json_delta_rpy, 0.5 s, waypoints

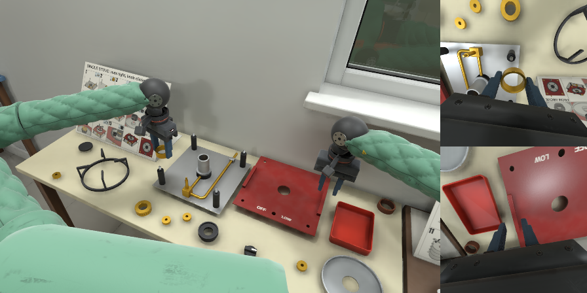R 730 50 101, 0 0 -100, -23 97 0, 32. L 493 525 137, 0 0 -100, -3 100 0, 49. Base. Camera 68 -67 731, 60 49 -63, 64 -76 2

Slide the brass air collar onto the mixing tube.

{"right": {"position": {"x": -0.7, "y": -0.2, "z": 0.7}}, "left": {"position": {"x": 94.4, "y": -93.9, "z": -8.0}, "rotation": {"roll": 0.1, "pitch": -0.4, "yaw": 10.8}, "grip": 0.41}}
